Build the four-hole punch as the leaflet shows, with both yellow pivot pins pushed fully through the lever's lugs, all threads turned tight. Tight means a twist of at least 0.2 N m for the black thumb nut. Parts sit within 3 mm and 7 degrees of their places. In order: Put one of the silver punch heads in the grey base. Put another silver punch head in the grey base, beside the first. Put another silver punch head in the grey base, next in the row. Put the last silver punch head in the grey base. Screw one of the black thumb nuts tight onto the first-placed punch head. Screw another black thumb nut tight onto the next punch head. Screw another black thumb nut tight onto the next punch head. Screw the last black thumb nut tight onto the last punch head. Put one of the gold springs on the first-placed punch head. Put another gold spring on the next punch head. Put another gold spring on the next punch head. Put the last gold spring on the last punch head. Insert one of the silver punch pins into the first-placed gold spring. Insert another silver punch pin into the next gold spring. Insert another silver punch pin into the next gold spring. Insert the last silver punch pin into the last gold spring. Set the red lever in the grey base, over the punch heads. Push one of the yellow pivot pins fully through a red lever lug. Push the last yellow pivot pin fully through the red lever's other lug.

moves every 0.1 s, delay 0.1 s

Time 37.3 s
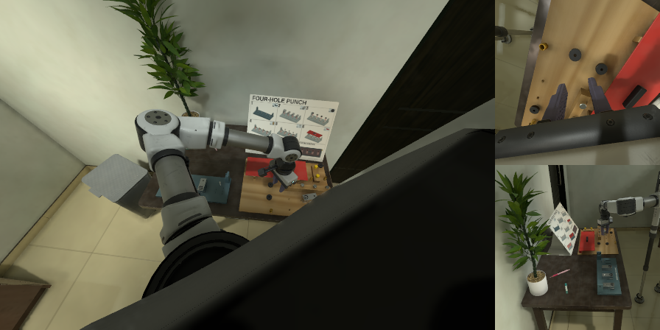C553 R541653337500600500456500590036e455567329

R556500491500517500500
R554504492500517500500
R548508493500515499500
R531513495500510499500
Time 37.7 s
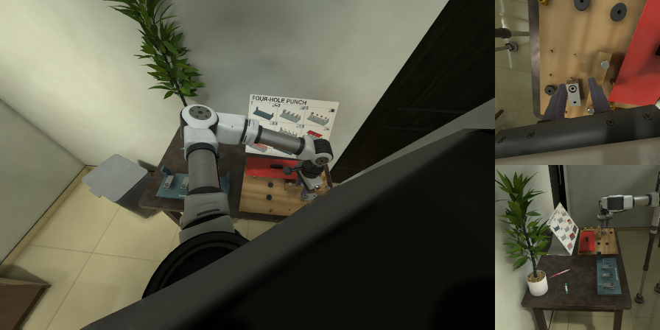C553 R563654334500600500478500598036e476571336

R513515498
R502511500
R499505500
hold
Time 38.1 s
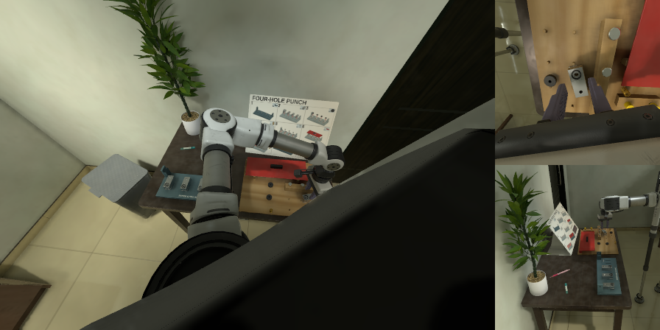C553 R566658333500600500482500598036e479573337

hold
R500506500
R500513500501500500500
R500520499
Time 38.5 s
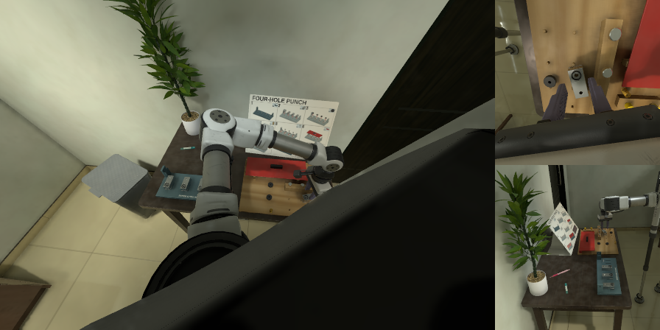C553 R566660333500600500481500598036e480575337

R500522499
R500521500
R500516500
R500509500
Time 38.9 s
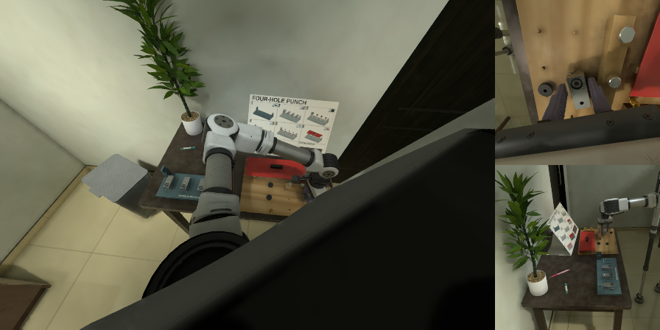C553 R566668333500600501482499598036e481579337

R500503500
hold
R500500500500500500484
hold
hold
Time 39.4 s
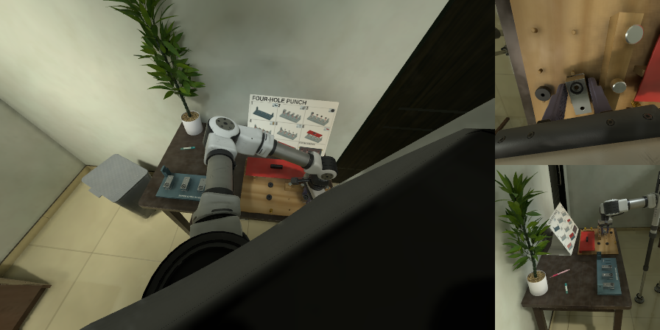C553 R566670333500600501482499598035e481580337

hold
hold
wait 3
R500491500
R498480500500499500500
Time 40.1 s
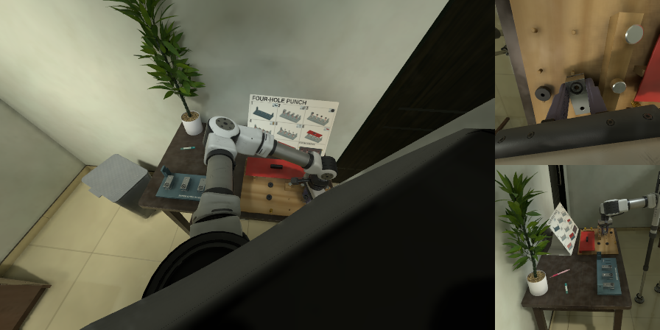C553 R566668333500600501482499598028e481579337

R494464501500497500500
R487455501500495500500
R473456503500491500500
R460467504500486500500
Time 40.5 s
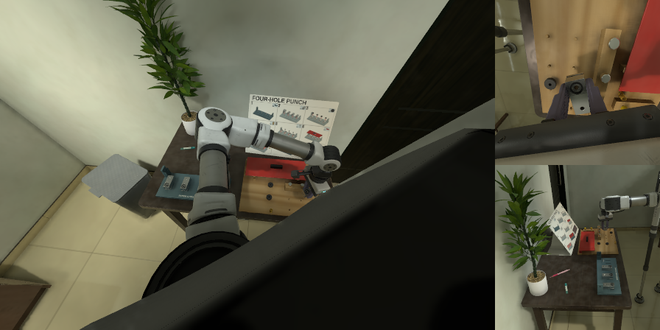C553 R561653333501600501475499597028e473569335

R450482505500482500500
R446494505499480501500
R445500505499479501500
R445500505500479500500
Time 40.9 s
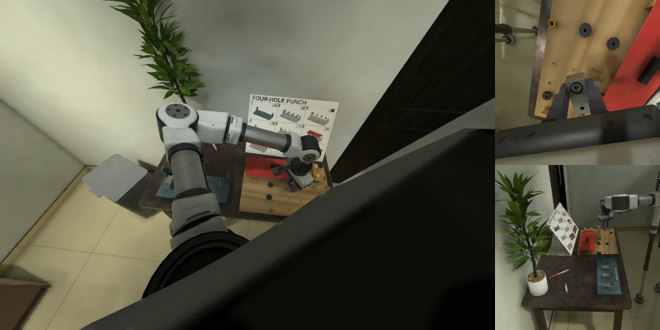C553 R537649336500600501446500584028e453564328

R445500505500480500500
R445500505500480500500
R445500505500480501500
R445500505500480501500
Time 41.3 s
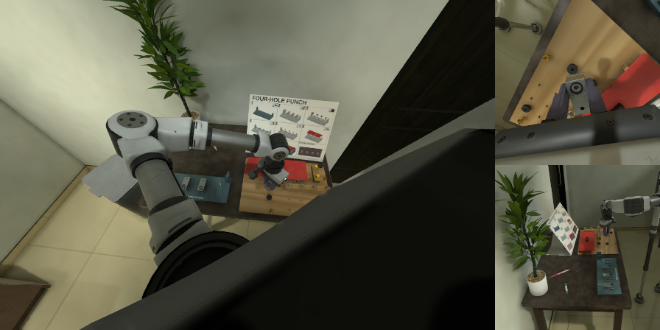C553 R514649338500600501425499566028e434562315

R445500505500480500500
R445500505500479500500
R445500505500479500500e469497459
R446500505500480500500e472499459
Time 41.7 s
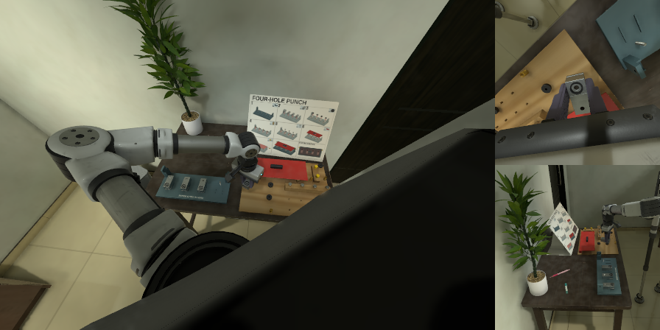C553 R494649339500600501410500544028e419560298

R445500506500480500500
R446501506500480500500
R451509505500482501500
R459518504500485501500
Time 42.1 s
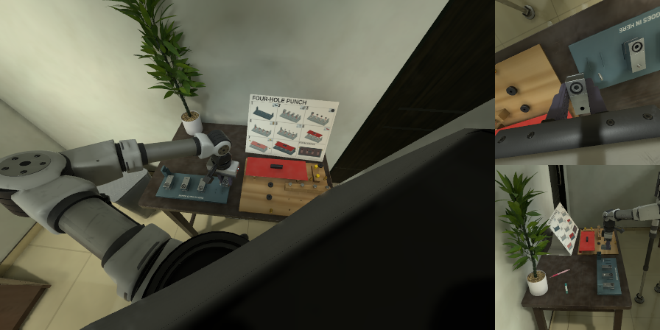C553 R470651342500600501401500516028e410559283

R476522502500491500500
R491520501
R500512500
hold
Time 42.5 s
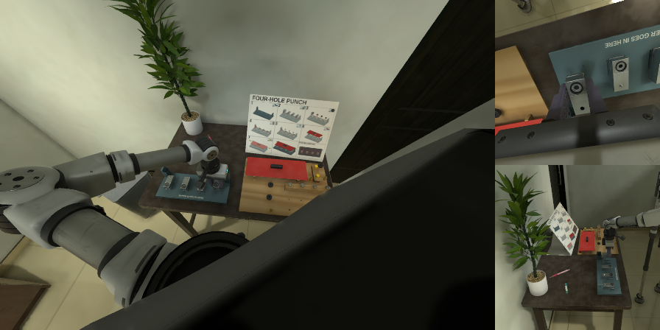C553 R466658342500600501401500510028e409564281

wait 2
R500501500
R500503500
R500505500500499500500
R500505501
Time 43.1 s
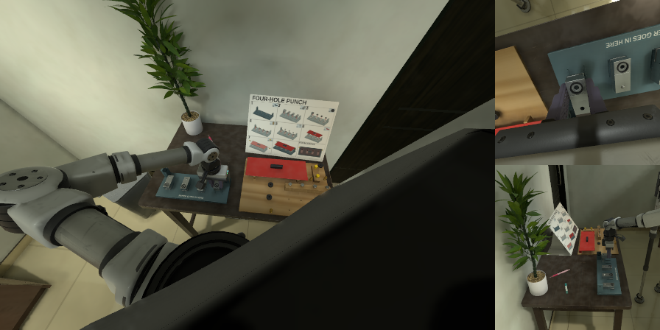C553 R466658342500600501401500510028e409564281

R500506501
R500506500
R500506499501500500500
R500506500
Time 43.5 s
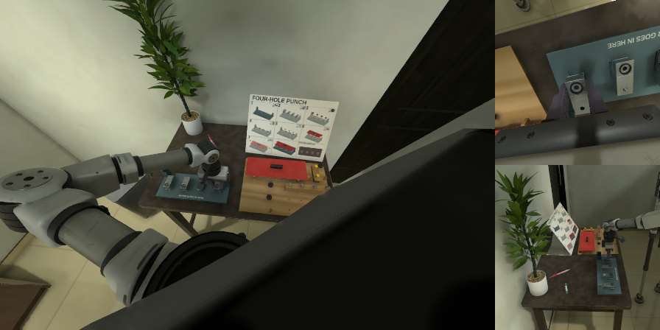C553 R466661342500600501400500510028e409566282

R500505500
R500505500
R500506500
R501506500
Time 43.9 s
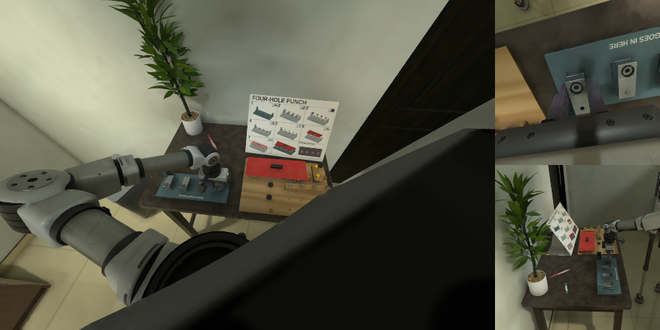C553 R466663342500600502400500510028e409567282

R501505500
R500505500
R499505500
R500506500
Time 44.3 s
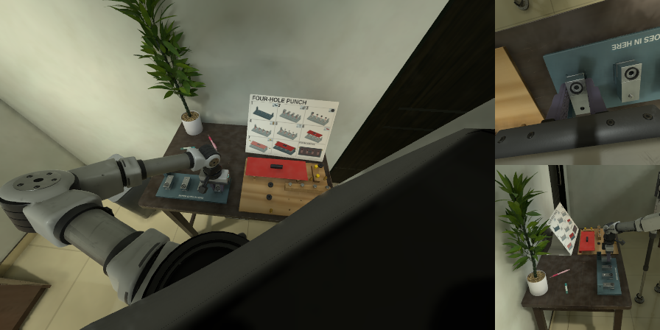C553 R466666342500600502400500510028e409569283

R500505500
R500505500
R500503500
hold
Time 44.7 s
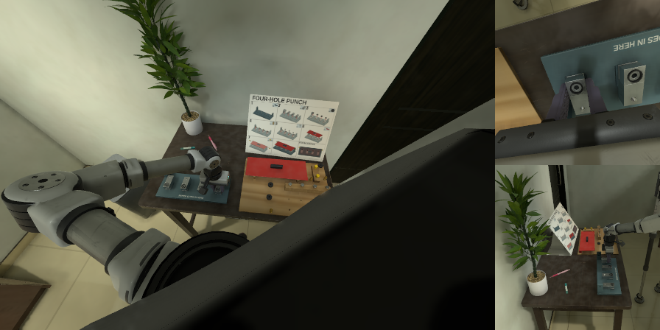C553 R466668342500600502400500510028e409570283

hold
R500500500
hold
hold
hold
R500500500500500500510
R500500500500500500508
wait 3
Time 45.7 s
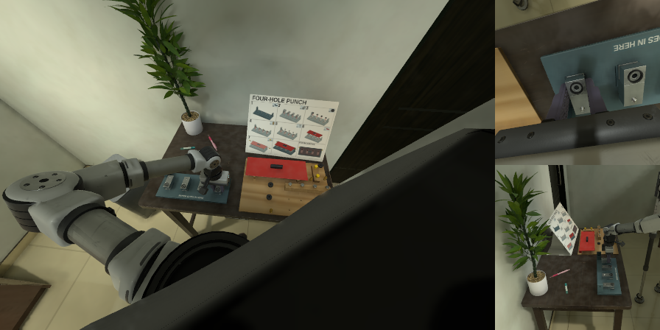C553 R466668342500600501400500510036e409570283

hold
R500498500
R500492500
R503482500500499500500
R510468499500496500500
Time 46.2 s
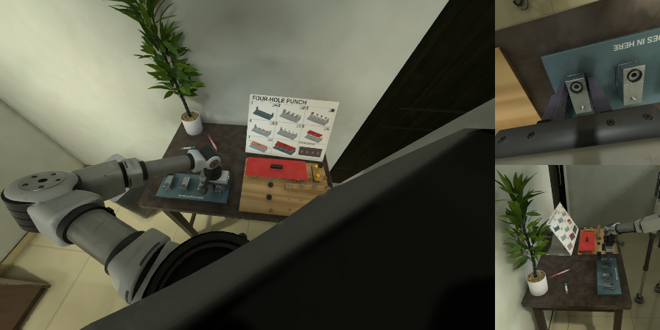C553 R467664342500600501400500509036e409568283

R520463497500492500500
R532471495499486500500
R541483494499483500500
R545493494499481500500
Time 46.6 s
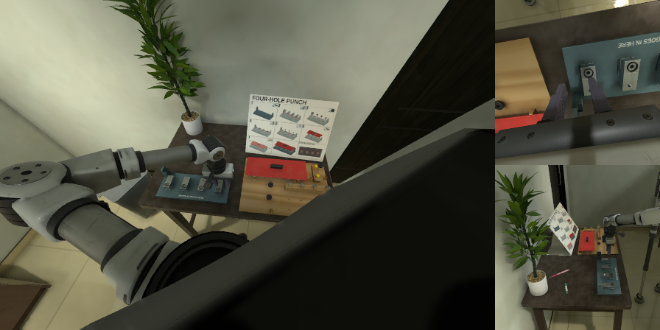C553 R478657340500600501400500492036e411566287

R545498494500481500503
R545500494500481500500
R545500494499481500500
R545500494499481500500
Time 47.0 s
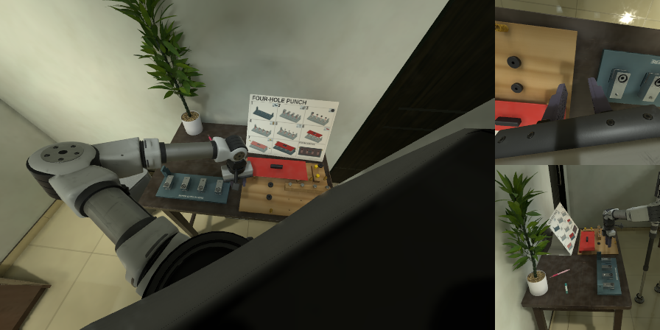C553 R494652338499600501405500469036e420565301

R544500493500481500500
R544501493500481500500
R544502494500481500500
R542506495500482499500
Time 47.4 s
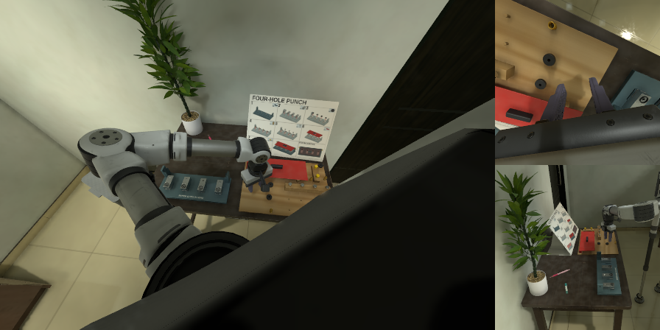C553 R513652336499600500417499445039e431568314

R535510495500485499500
R520514497
R507514499500497500500
R501509500
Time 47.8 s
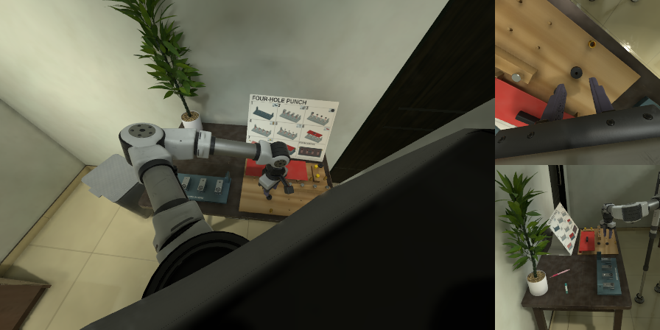C553 R524658334500600500427500431039e439573320

hold
hold
hold
R499507501
R499515501501500500500
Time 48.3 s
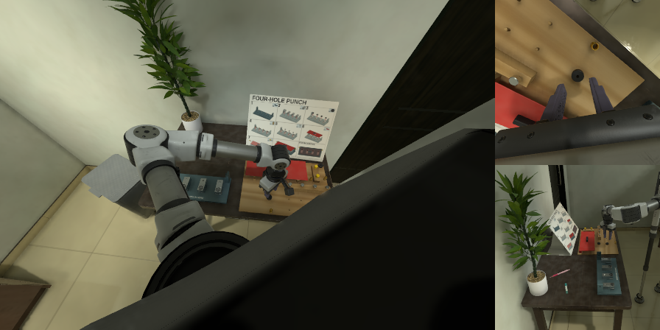C553 R525659335500600500427500431039e439574320

R500522501
R501524500
R500523500
R500518500
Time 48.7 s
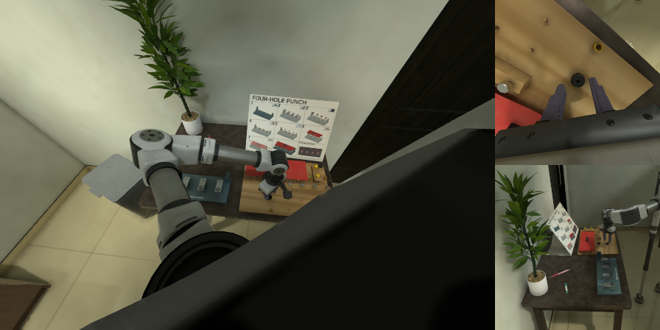C553 R525667335500600501427501431039e440579321

R500510500
hold
hold
R500500500500500500478
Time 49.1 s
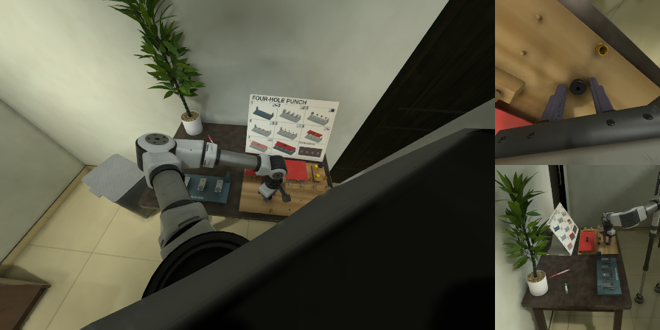C553 R525671335500600501427501431039e441581321

hold
hold
hold
hold
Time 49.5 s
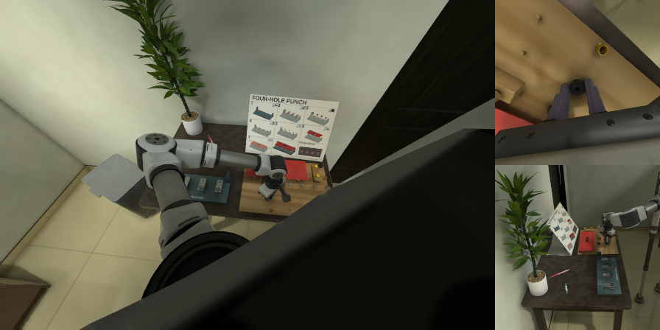C553 R524671335500600501427501431025e441581321

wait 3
R499492501
R495483501500499500500
R483472503500496500500
R470467506500493500500
R457471508500490500500
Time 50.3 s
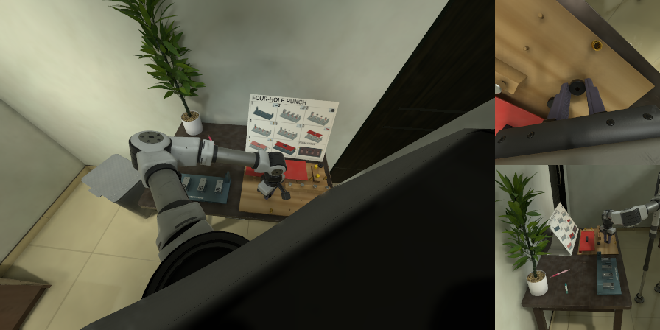C553 R518661336500600501431501428025e434574317

R449481510500488500500
R444490511499487500500
R442495511499486500500
R442498511500486500500
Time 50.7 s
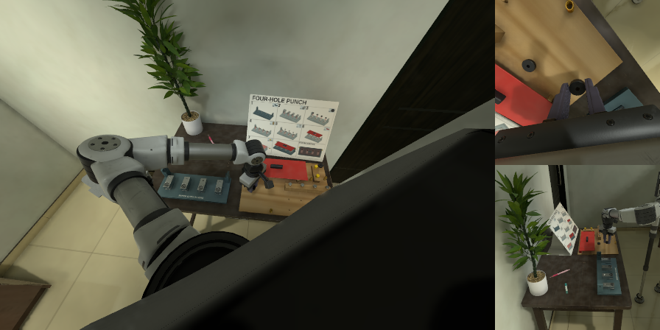C553 R496655340500600501445501417025e419568301

R442500511500486501500
R442501511500486501500
R442501511500486500500
R442500511500486500500
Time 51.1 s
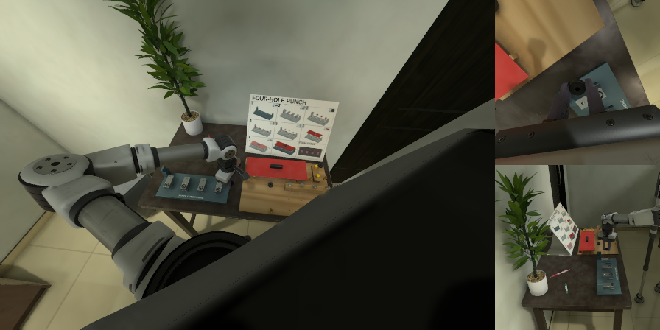C553 R475660344500600501460501408025e410570285

R442500511500487500500
R443500512500487501500
R443501511500486500500
R442500511500486500500
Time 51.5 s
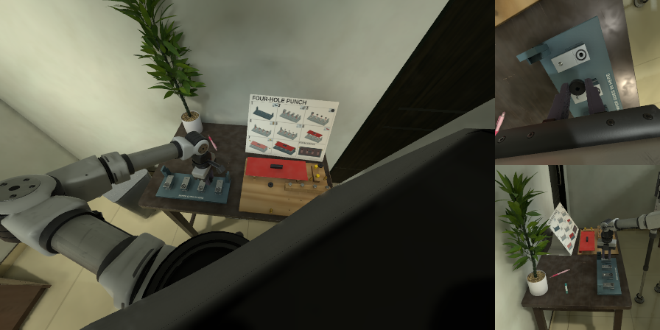C553 R449655349500600500481500402025e406566275

R442500511500486500500
R442501512500487501500
R443502511500487501500
R444503511500487501500
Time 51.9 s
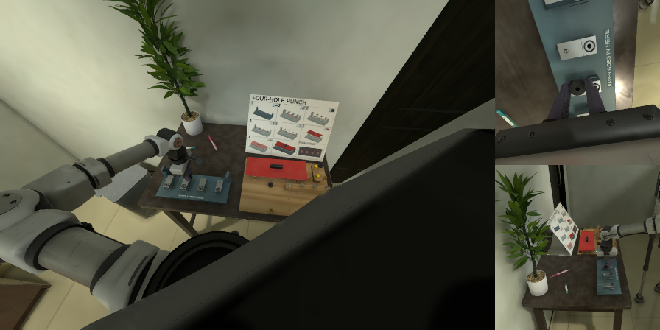C553 R425660353500600500500500400025e404571270

R447504510501487500500
R460507508501490500500
R475508505500494500500
R490505503500498501500
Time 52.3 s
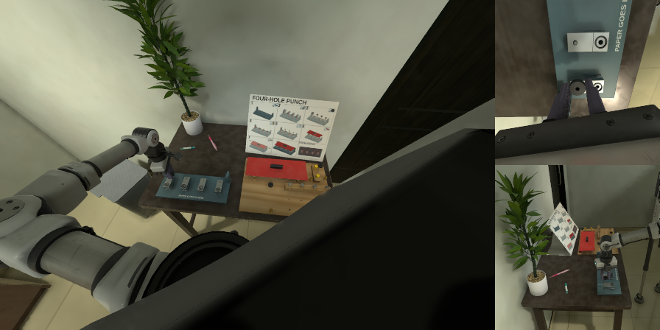C553 R409658356500600501514501401025e405570270

hold
hold
hold
hold
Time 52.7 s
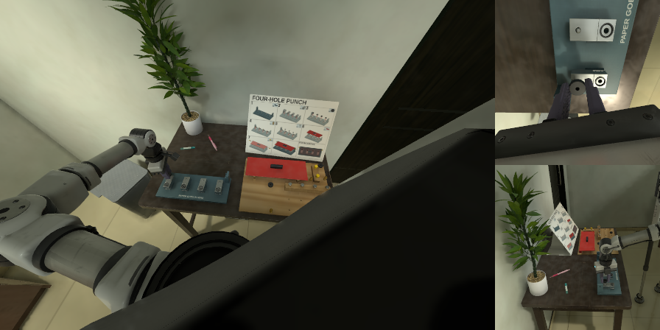C553 R407658356499600501514501401025e405570270

R499502500
R499504499
R499505499
R500505500
R500505500
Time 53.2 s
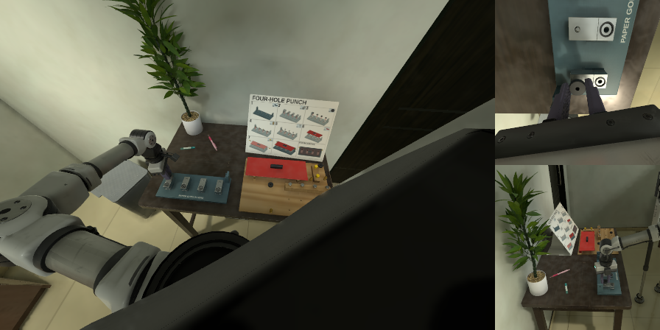C553 R407660356499600501514501401025e405571270

R500505500
R500503500
hold
hold
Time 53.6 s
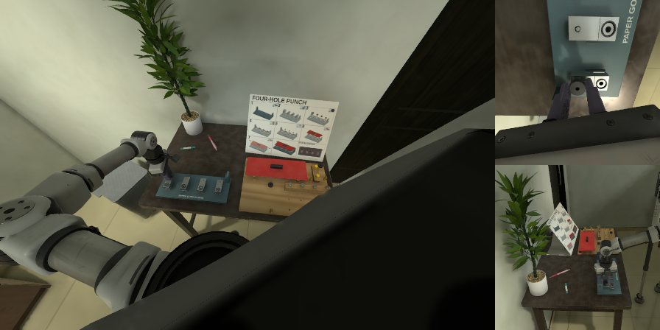C553 R407661356499600501514501401025e405572271

R500500500500515500500
R500500500500531500500
R500500500500546501500
R500500500500554501500
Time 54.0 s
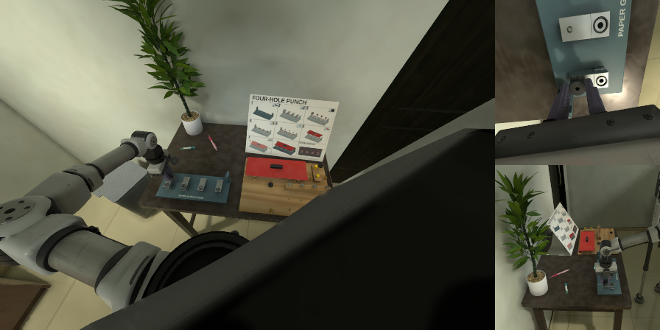C553 R407661356499600501477500403025e405572271

R500500500500558500500
R500500500500559500500
R500500500500559500500
R500500500500559500500
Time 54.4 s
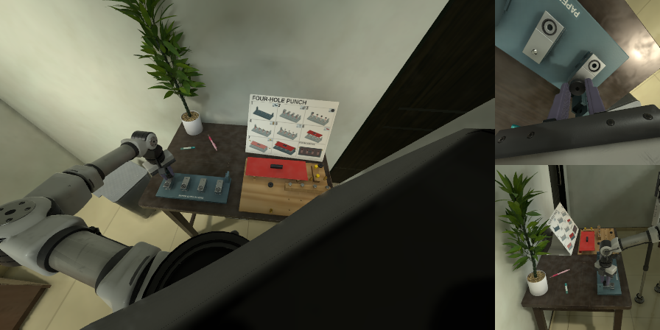C553 R407661356499600501419500442025e405573270

R500500500500559500500
R500500500500560500500
R500500500500560500500
R500500500500559500500
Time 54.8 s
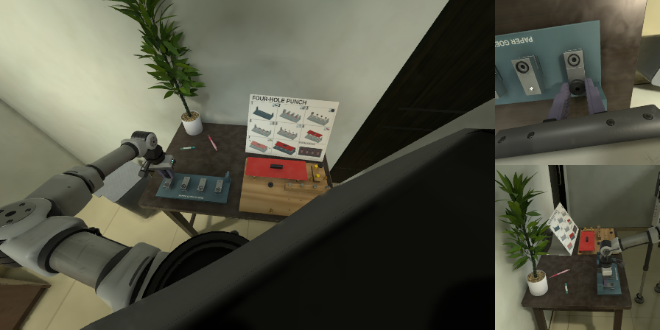C553 R407661356499600501402499521025e405574270

R500500500500559500500
R500500500500559501500
R500500500500560501500
R500500500500560500500
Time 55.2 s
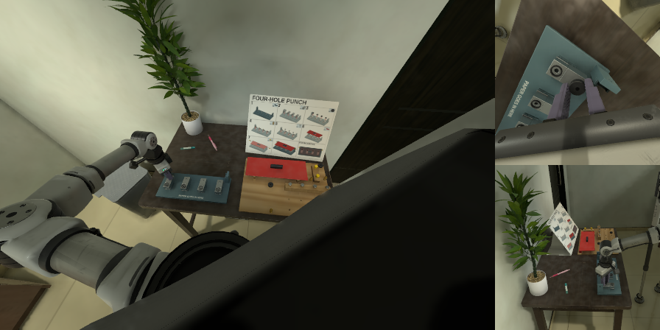C553 R407661356499600501459499591025e404574270

R500500500500559500500
R500500500500559501500
R500500500500559500500
R500500500500560500500
